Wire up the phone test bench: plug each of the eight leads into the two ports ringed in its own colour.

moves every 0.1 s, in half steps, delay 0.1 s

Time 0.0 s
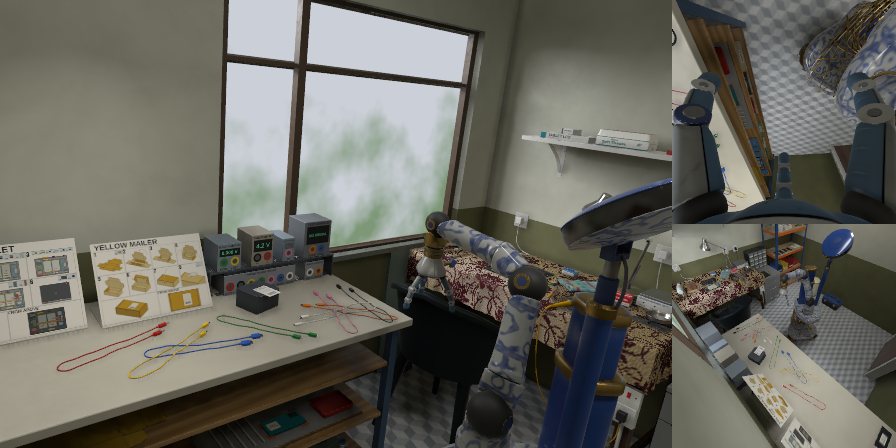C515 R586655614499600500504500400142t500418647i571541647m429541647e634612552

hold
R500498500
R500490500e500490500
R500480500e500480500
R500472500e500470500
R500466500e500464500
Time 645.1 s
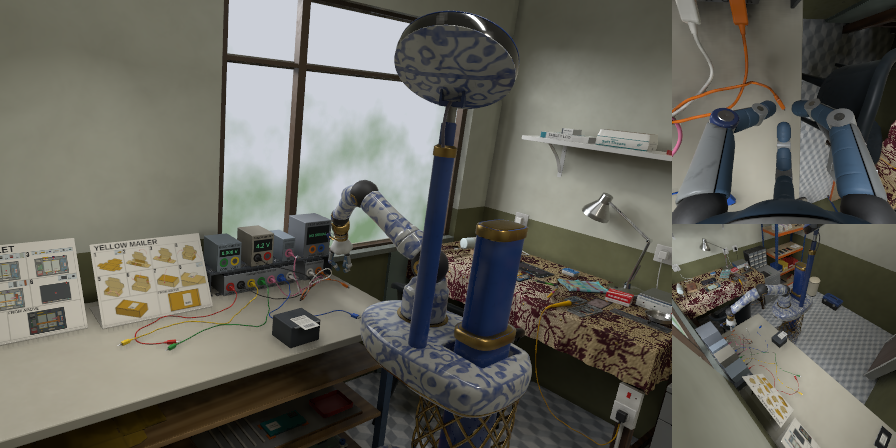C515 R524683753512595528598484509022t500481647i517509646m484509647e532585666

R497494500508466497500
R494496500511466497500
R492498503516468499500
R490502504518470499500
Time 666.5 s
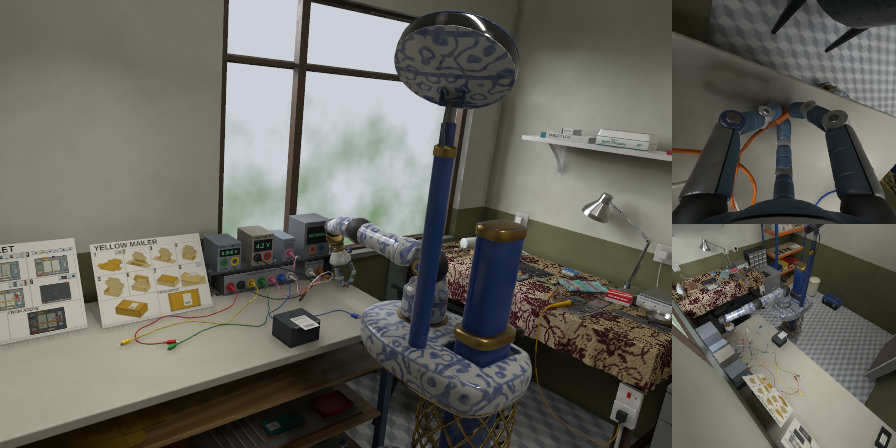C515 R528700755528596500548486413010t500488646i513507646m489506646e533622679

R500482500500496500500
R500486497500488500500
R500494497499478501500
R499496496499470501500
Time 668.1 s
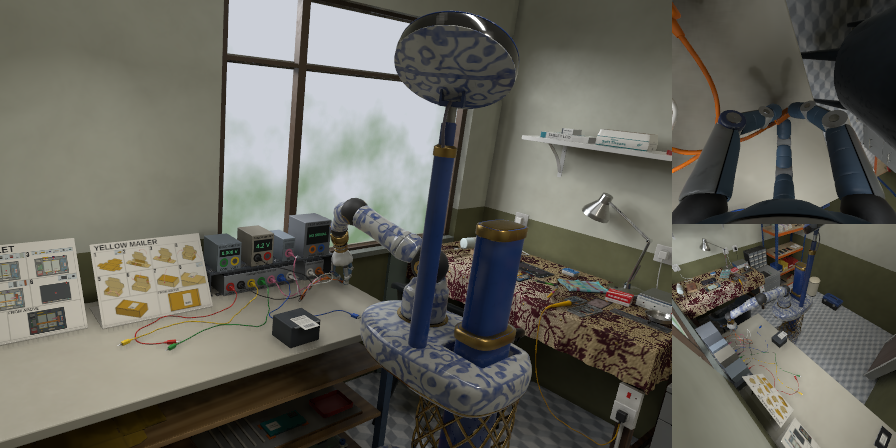C515 R527697753517597519597487479010t500488646i512507646m489506646e526601668

R499498496499464501500i493496496
R499498496500464500500
R499498499500464500500
R499500499499462501500
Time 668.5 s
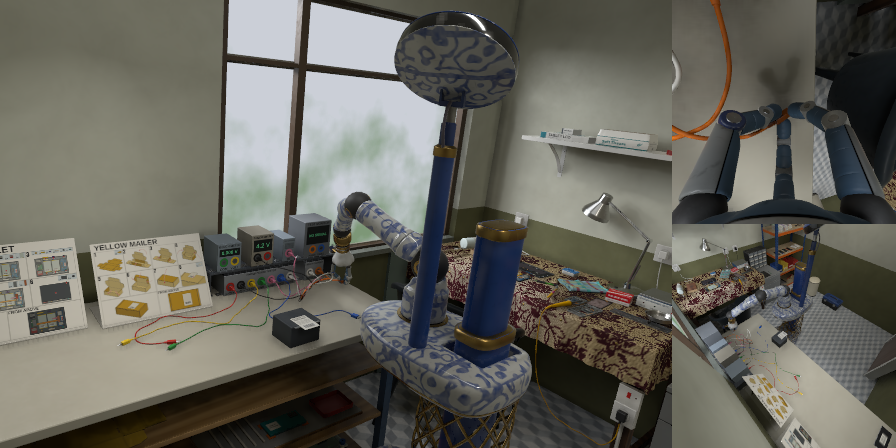C515 R526697753512597522599487503009t500488646i512507646m489506646e528596668

R499500496499462501500
R497498497501464501500
R497500497503464500500
R497500497501462501500
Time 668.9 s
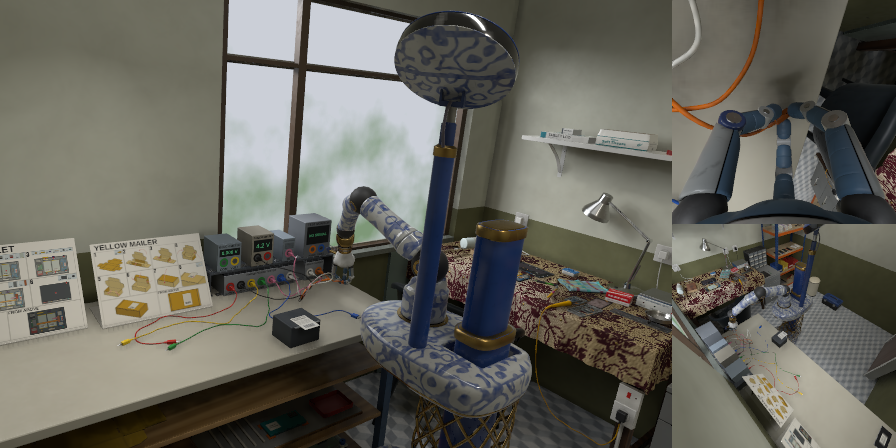C515 R525697752504597525594488533009t500488646i512507646m489506646e533591670

R496500496501464501500
R497500497501464501500
R496500496501462501500
R497500497501464501500
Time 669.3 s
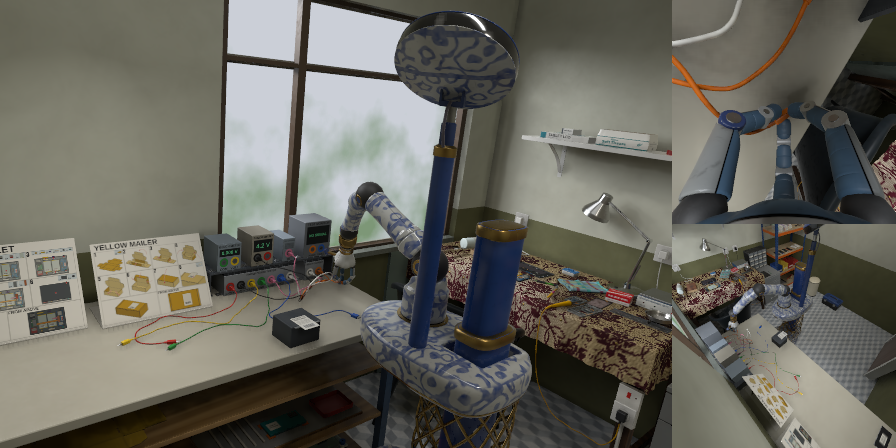C515 R524697751497596527581487557009t500488646i512507646m489506646e538587671

R496500499501464501500
R496502499501462501500
R497502497501462501500
R497500497501464501500
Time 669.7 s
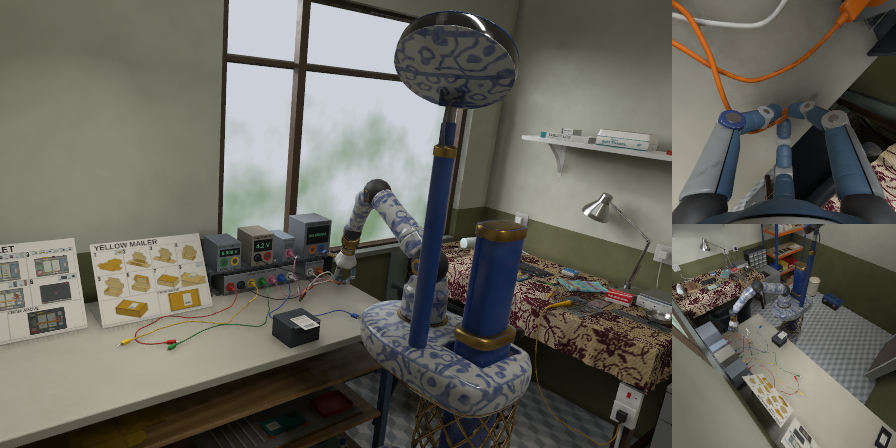C515 R523697751490596526565486575009t500488646i512507646m489506646e545585675

R497500497500464503500
R496500499500464503500
R496500499501462501500
R496500496501462501500
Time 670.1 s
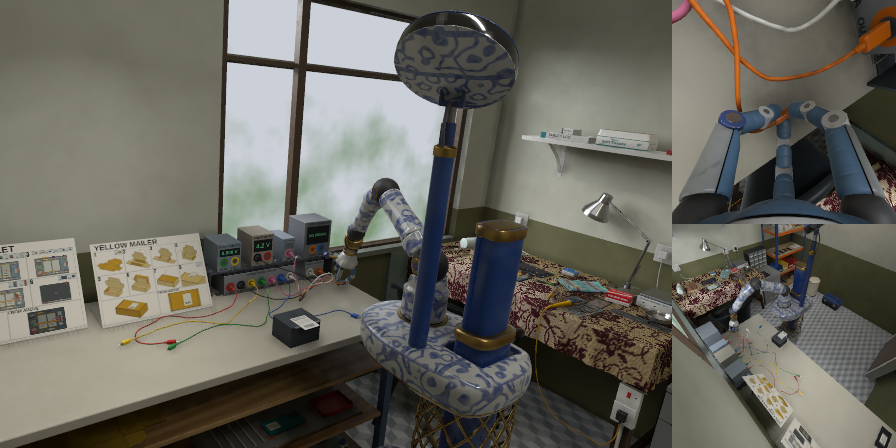C515 R522697751482596523539485591009t500488646i512507646m489506646e552584678

R496502496501464504500
R500506497507470513500
R501508496511478520500
R503508497517488525500
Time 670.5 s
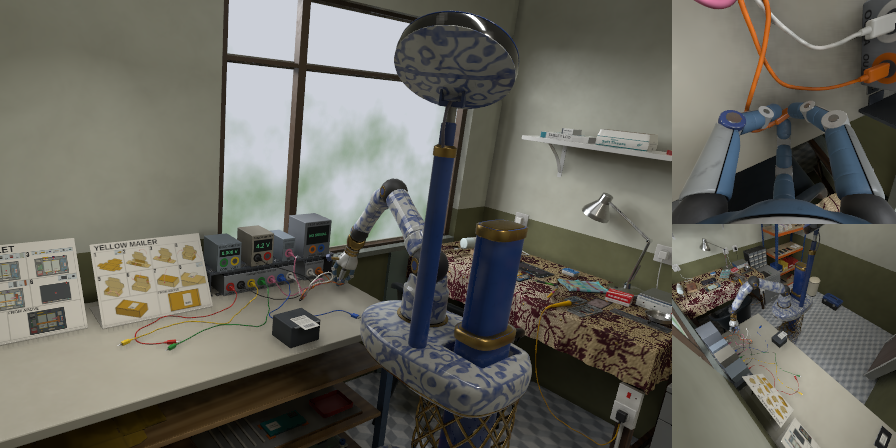C515 R521698750473594520514483598009t500488646i512507646m490506646e561584682

R503510497520498528500
R504508496518502527500
R503504497513500521500
R501504499509500514500
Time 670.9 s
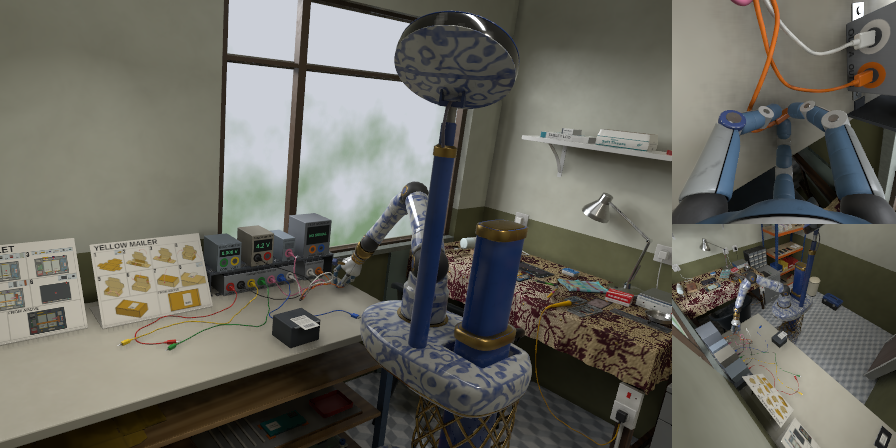C515 R521700750457586529513474596009t500488646i512507646m490506646e581587687

R501508499504500510500
hold
hold
hold
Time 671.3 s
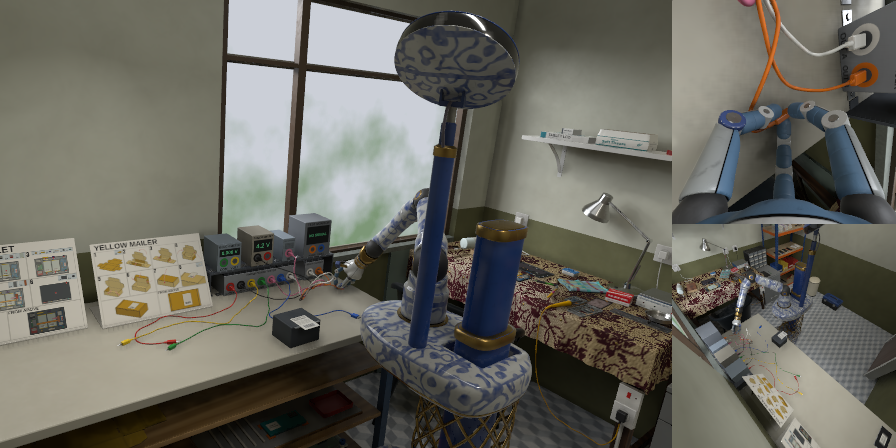C515 R522701749450580534516470594009t500488646i512507646m489506646e591592688

hold
R500500500
R500502500
hold
hold
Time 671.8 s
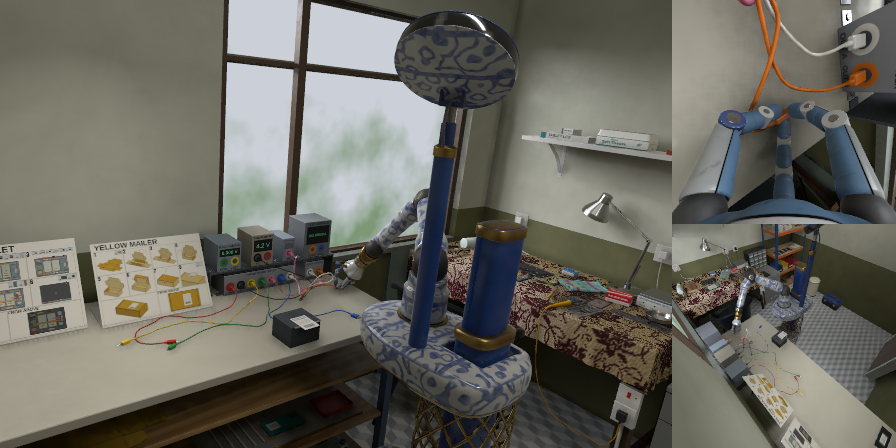C515 R522701749449579534516470594009t500488646i512507646m489506646e591592689

R500502497503500503500
R500502497506500508500
R503502497509500514500
R503504497513500518500
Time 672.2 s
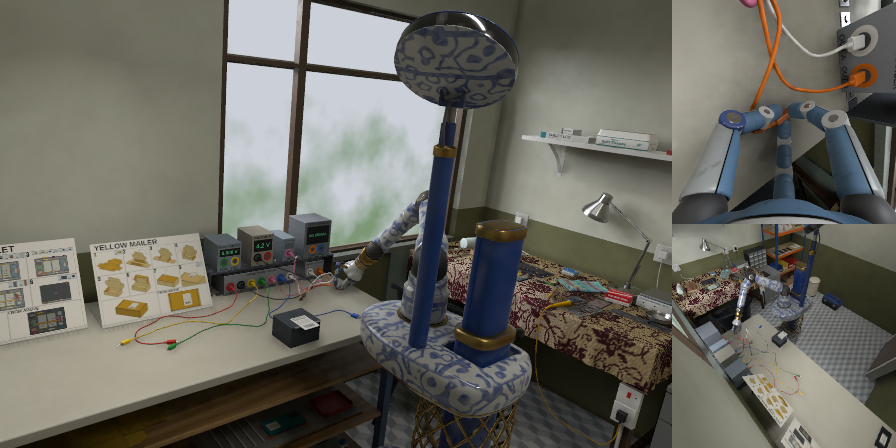C515 R522701749447577535517469594009t500489645i512507646m490506646e595594689

R503502497517500523500
R501502499517500525500
R503500500517500525500
R501500499517498525500
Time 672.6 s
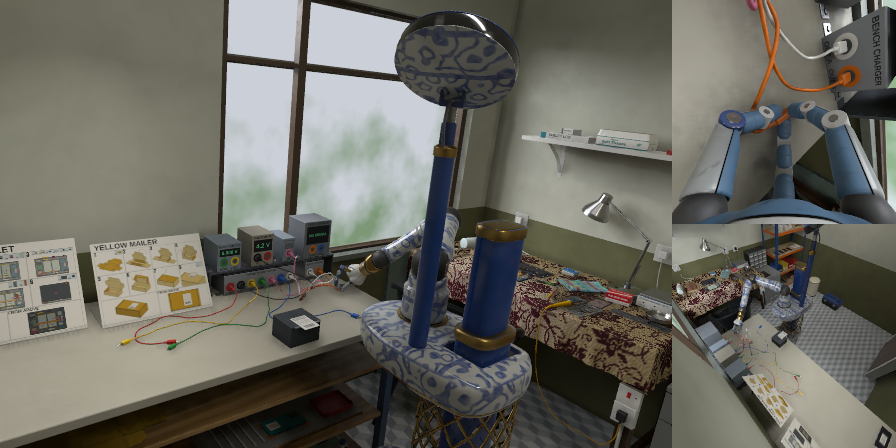C515 R522701749438567542521463590009t500489645i512507646m490506646e614610688

R501500499517500525500
R503500500516500524500
R503498500513500518500
R501500499509500511500
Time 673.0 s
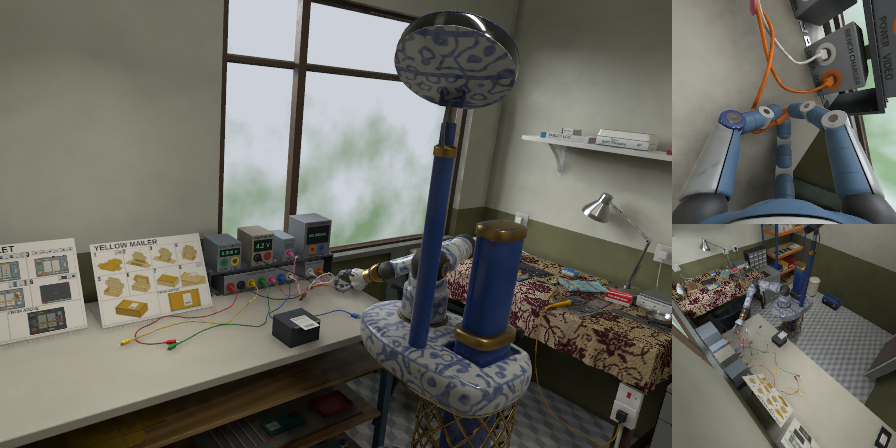C515 R522701749427548549529456585009t500488646i512507646m490506646e629632682

hold
hold
hold
R501500501501500501500
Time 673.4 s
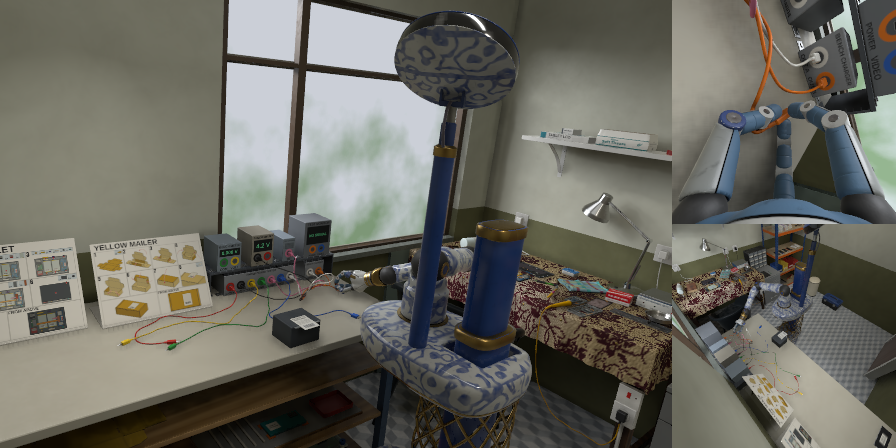C515 R522701749425542551531455584009t500488646i512507646m490506646e631639679

R500502500
hold
R500504500
hold
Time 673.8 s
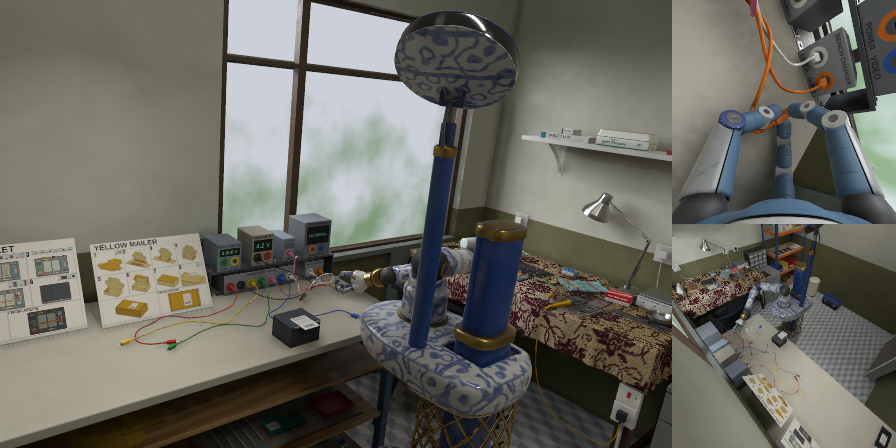C515 R523701749425542551531454583009t500488646i512507646m490506646e632641678

R500504500
hold
hold
hold
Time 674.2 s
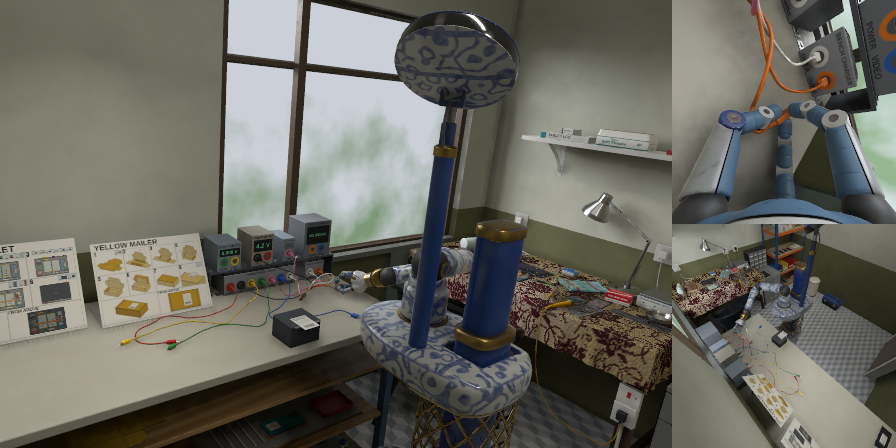C515 R523702749425542551531454583009t500489646i513507646m491507645e632641678

R500500500t500507497i489494494m508494495
R500496500t500511495i485492491m513491492
R500494500i484491490
R500492500
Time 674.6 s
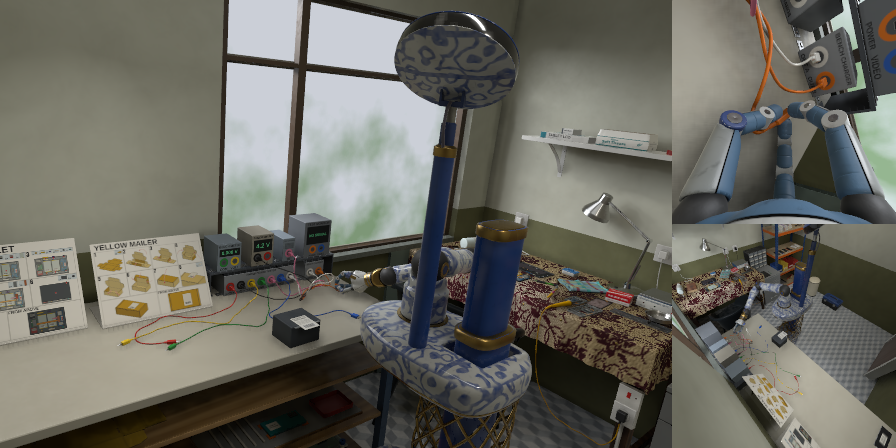C515 R523701749425542551531454583008t500490645i512506646m491506645e632640679

Rt500510494m514491491
hold
hold
hold
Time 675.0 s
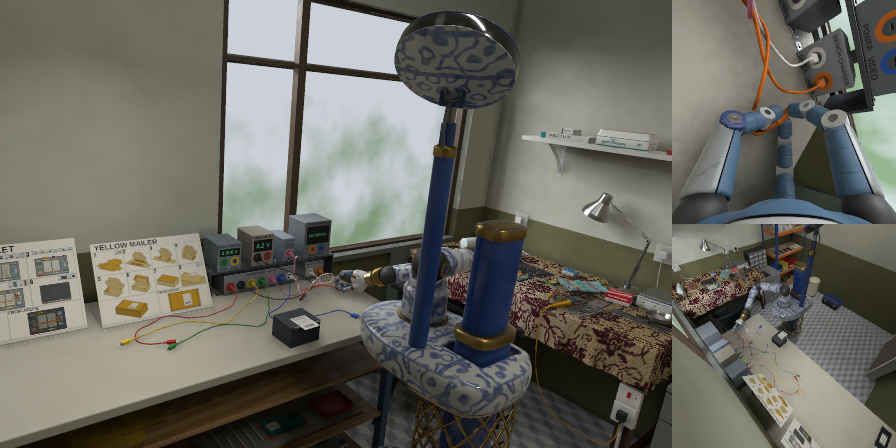C515 R523700749425542551531454583007t500490645i512506646m491507645e632640679

hold
R499500496499506499500t500508496i486494492m511492493
R497498489497512497500t500507497i488495493m509493495
R497498480496518496500t500505498i489496495m508494496e501490501
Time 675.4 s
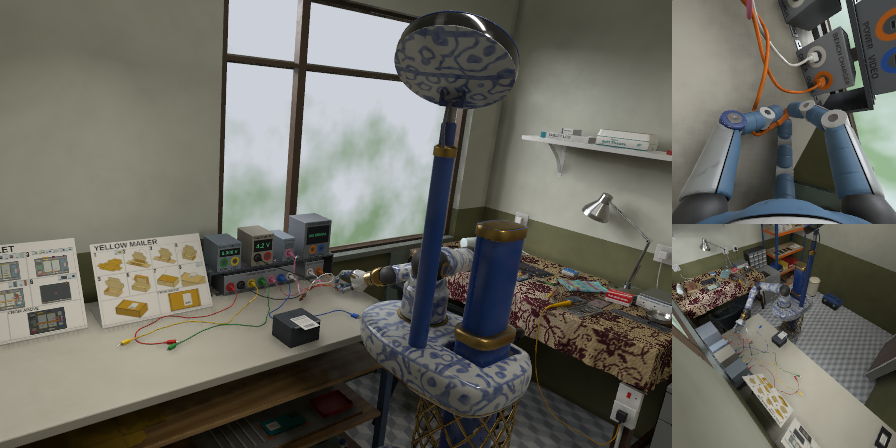C515 R522700748426542553533455583008t500490645i512506646m491507645e632639679

R496498476496524496500i490496495m507494496
R496498473494528494500t500505498i491497496m507495497
R496498473494528494500i492497496m506495497
R496498479496522496500t500504499i494498497m505496498
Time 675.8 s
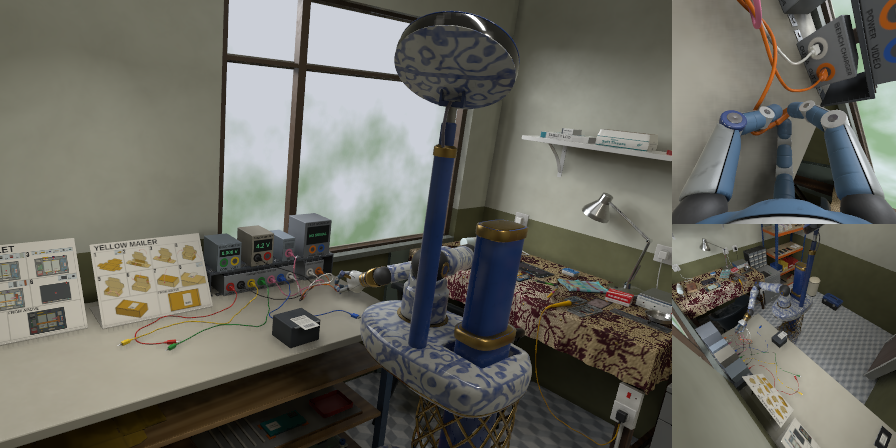C515 R522700744438547563546456577008t500489646i512506647m490506646e631638680

R496500484497516497500t500504498i494497496m506496497
R499504490t500503499i496498498m504497498
R499508496499504499500
hold
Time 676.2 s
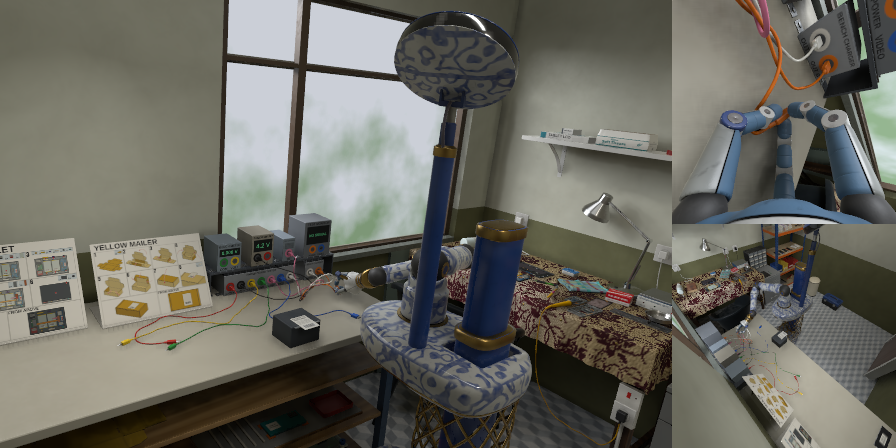C515 R522700741446549568553457573009t500489646i512506646m490507646e628638681

Ri495498498
R500500500
hold
hold
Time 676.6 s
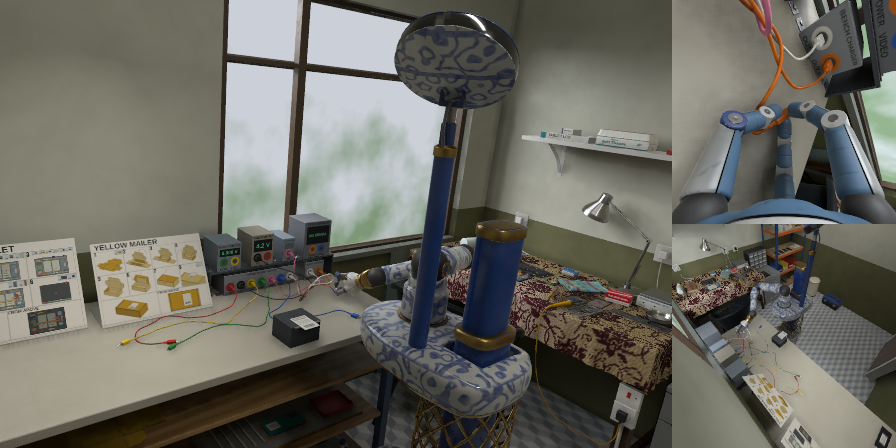C515 R522701741446549569553457573009t500489646i512506647m490507646e628638682

Rt500503499
Rt500500499i498499498m501499499
Rt500497500i500501499m498501500
Rt500496500i501501500m497501500
Rt500496501m497501501
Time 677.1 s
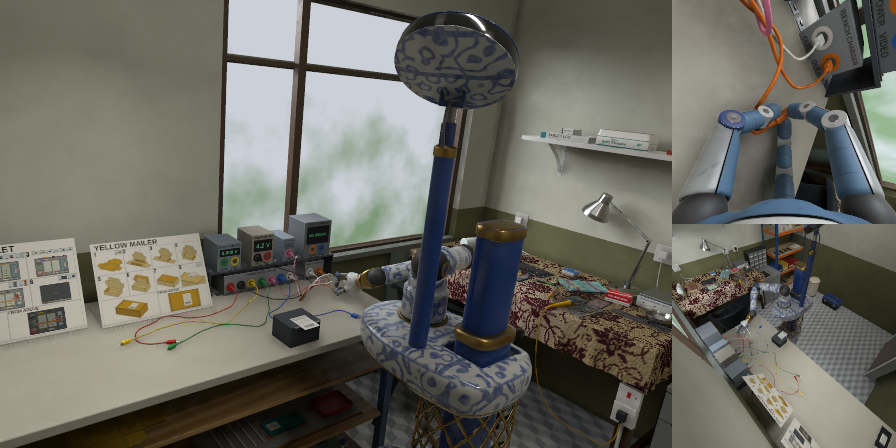C515 R522701741446549569553457573011t500487646i512506646m489507646e628639682

hold
Rt500499500
hold
hold
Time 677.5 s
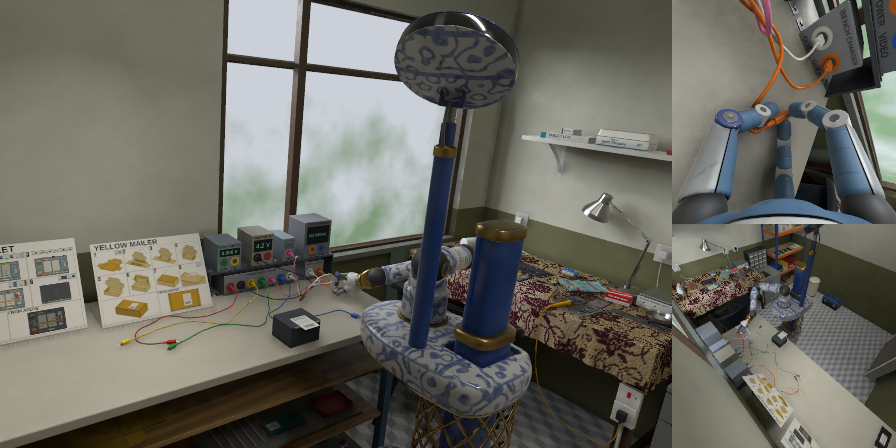C515 R522701741446549569553457573015t500484647i513507647m487508647e628639682

hold
Rt500501499i499499499m502499499
Rt500504498i495497497m506496497
Ri494497497
Rt500503499
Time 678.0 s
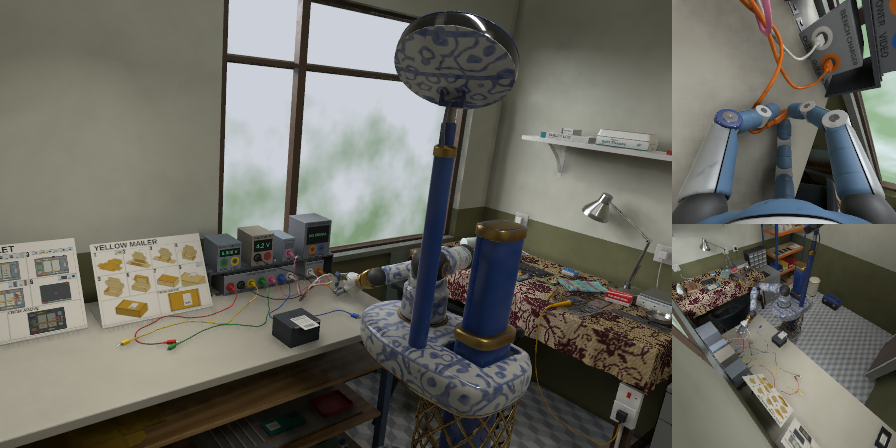C515 R522701741446549569553457573010t500486645i511506645m489506646e628639682

Rt500501500i499500500m502498499
hold
Rt500502500
Ri499500500
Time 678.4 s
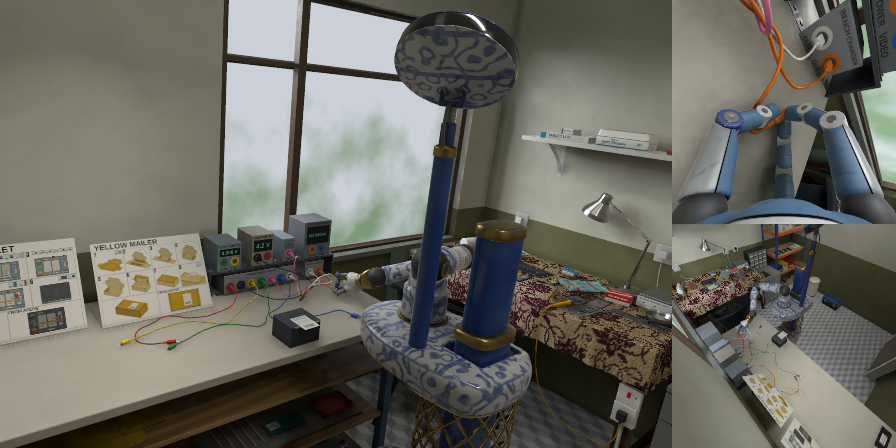C515 R522701741446549569553457573008t500486646i508505644m490506645e628639682

R500498500i499499500m503498499
R501492501500504500500t500503499
R501490507500510500500i499499500m504497498
R501494513501516499500i498499500
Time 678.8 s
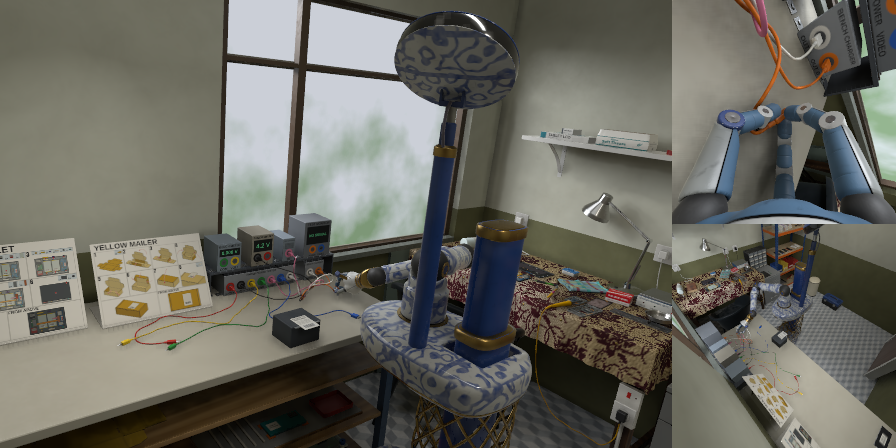C515 R522700741448549570555457572006t500487646i508504644m490507646e628638682

R501498516501522499500
R503500520500530500500t500503499e469528511
R503500523500534500500m504496498e465530513
R503502525500534500500e458530514
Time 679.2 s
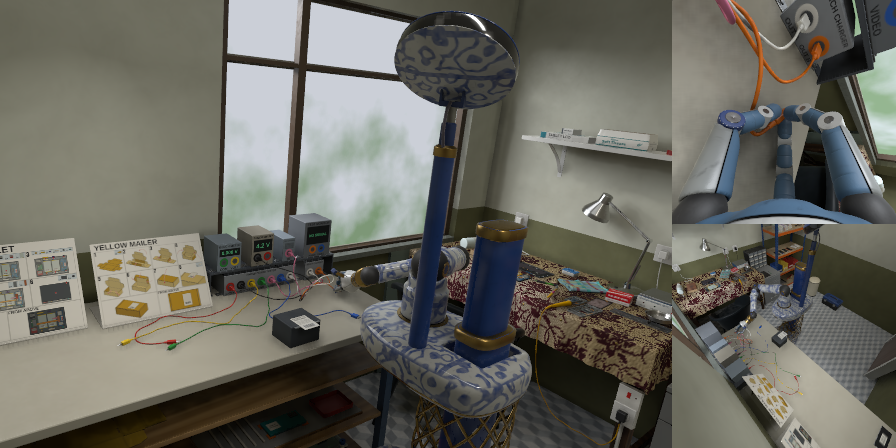C515 R523700745461549578567457560006t500488646i507504645m490507646e623641684

R503500525501534499500e455528514
R501500521501532499500e452514517
R503500517500526500500e456496518
R503502514500520500500e463488517
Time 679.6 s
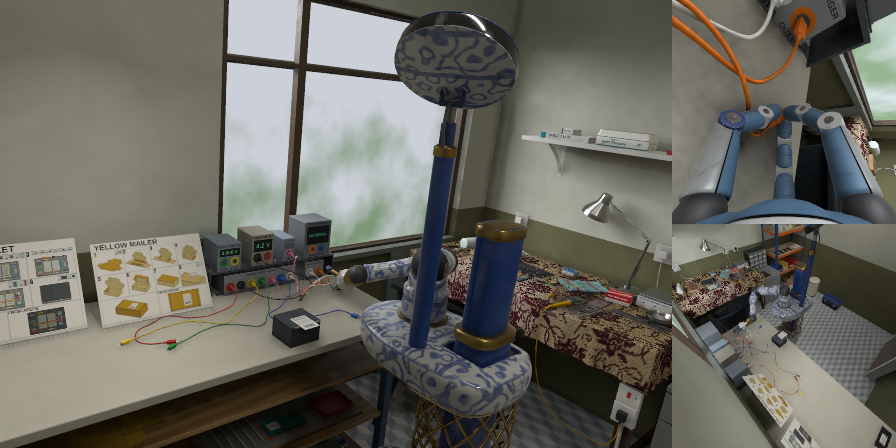C515 R524700750478549585578457545005t500488646i507504645m490507646e614646687

R503504508500514500500e475492511
R500508503e484502504
R500508500
hold
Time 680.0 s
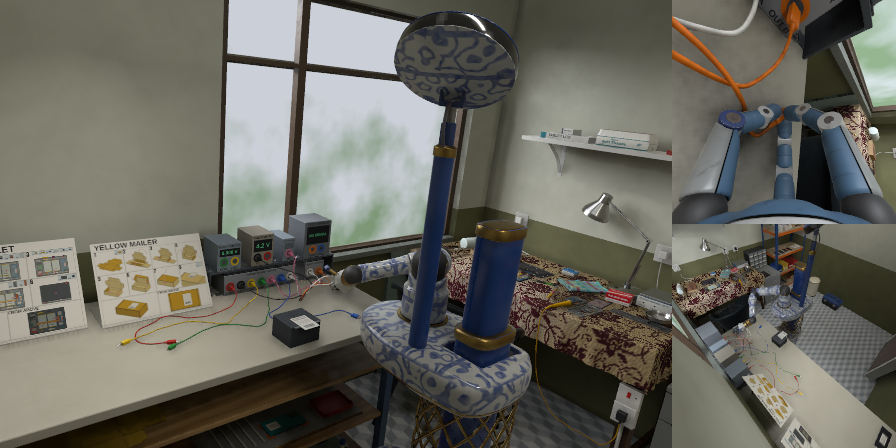C515 R524701752487549586583457536005t500488646i507504645m490507646e608645689

hold
hold
Rt500502499i500500499m503497498
Rt500499500i503501500m500499499
Rt500497500i506503501m497501500
